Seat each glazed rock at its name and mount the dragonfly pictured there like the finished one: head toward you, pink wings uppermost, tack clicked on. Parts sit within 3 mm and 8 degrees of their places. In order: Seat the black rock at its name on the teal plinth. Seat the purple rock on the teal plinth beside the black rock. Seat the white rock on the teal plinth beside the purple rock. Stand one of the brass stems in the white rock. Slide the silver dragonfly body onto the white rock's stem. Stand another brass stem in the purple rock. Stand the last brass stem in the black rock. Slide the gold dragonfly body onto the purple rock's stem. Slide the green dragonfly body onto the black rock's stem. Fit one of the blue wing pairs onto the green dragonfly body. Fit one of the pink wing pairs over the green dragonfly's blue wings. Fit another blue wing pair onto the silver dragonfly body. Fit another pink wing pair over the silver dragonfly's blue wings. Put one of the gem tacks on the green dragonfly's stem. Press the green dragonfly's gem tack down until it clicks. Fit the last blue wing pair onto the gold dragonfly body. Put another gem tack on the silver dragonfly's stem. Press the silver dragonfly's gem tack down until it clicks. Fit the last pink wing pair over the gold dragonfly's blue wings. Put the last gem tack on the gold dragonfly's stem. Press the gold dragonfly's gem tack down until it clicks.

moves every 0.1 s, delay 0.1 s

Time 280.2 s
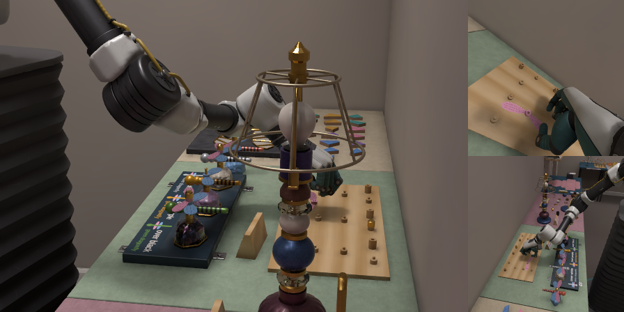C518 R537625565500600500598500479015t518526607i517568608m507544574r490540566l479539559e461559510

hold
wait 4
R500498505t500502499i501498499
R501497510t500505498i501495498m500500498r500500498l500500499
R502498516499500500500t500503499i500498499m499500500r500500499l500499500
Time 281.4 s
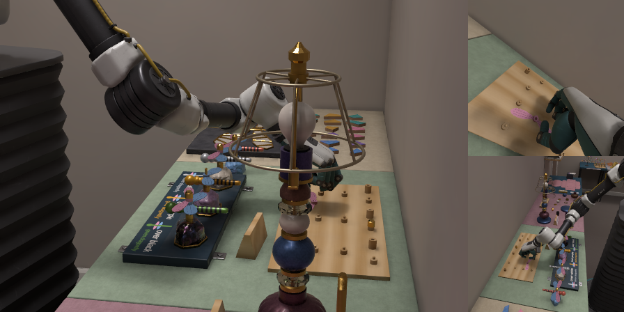C518 R539626572500600499598500479010t518530606i518565607m506544573r490540565l478539559e459563519

Rm500500501
hold
R499499500
hold
hold
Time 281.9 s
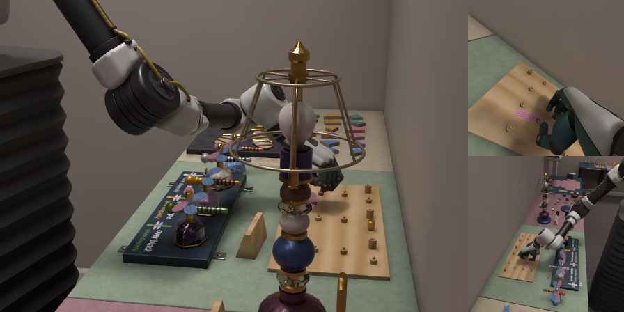C518 R539626573500600499598500479012t518528606i518566607m506544574r490540566l478539560e459563520

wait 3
R499504500501499500500
R500509500501498500500
R500513500
R500512501
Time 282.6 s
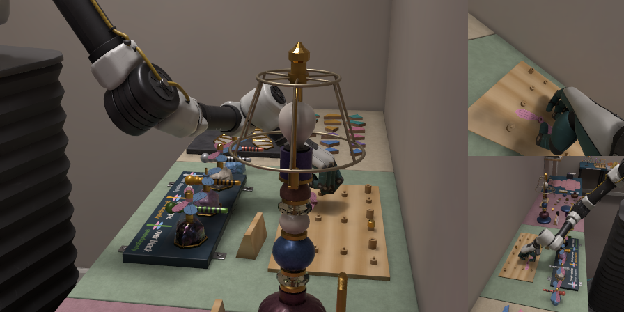C518 R539628573500600500598500480012t518528606i518566607m506544574r490540566l478539560e459564520

R499510500
R499506500
R499502501500500500500
hold
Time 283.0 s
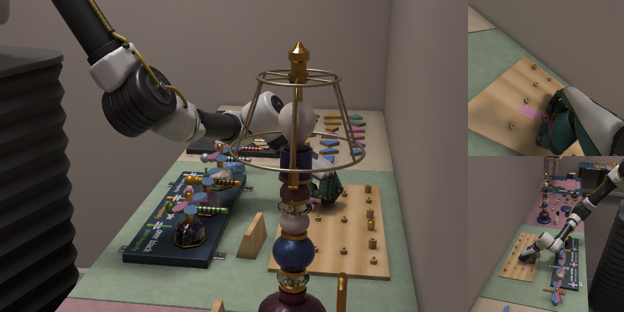C518 R539633573500600500598500480012t518528606i518566607m506544574r490540566l478539560e457565523

Ri499500501
Rt500505500i500496501
hold
Ri501495500
Rt500502500i500495500
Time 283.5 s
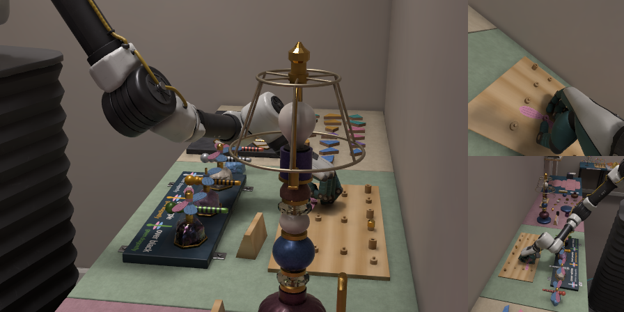C518 R539633573500600500598500480007t518532606i518563608m506544574r490540566l478539560e457565523

Ri500495500
Rt500501500i500496500
Rt500503500i501495500
Rt500499500i500499500
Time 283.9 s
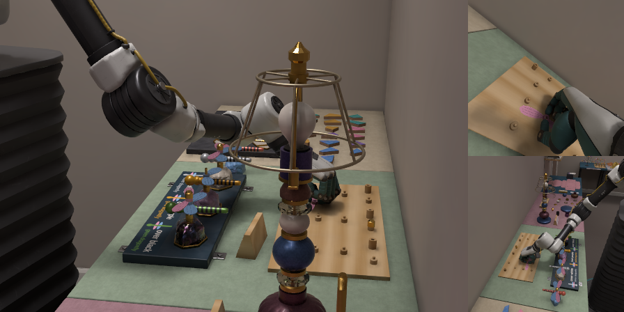C518 R539633573500600500598500480003t517533606i518558608m506544574r490540566l478539560e457565523

Rt500502499i500498499m500500498r500500499l501500499
Rt501503498i501497498m500500497r500500497l501500497
Rm500500497
Rt501504498i501496498m500500497r500500497l501500497
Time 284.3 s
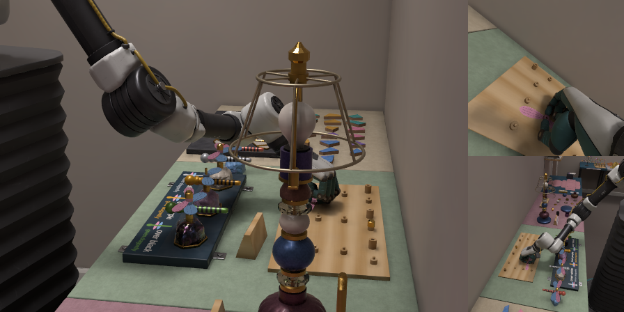C518 R539633573500600500598500480002t518534606i519558607m506544572r490540563l479539557e457565523

Rm500500497r500500497l501500497
Rm500500497
Rm500500497r500500497l500500498
Rm500500497r500500497l500500498
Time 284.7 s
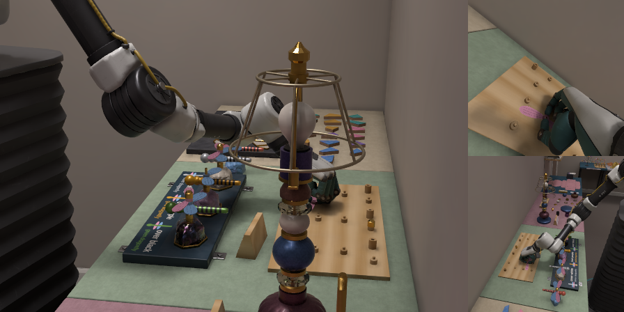C518 R539633573500600500598500480002t518534606i519558607m506544568r490540561l479539555e457565523

R499497500
R499492500m500500497r500501498l500501498
R499487501
R499484501
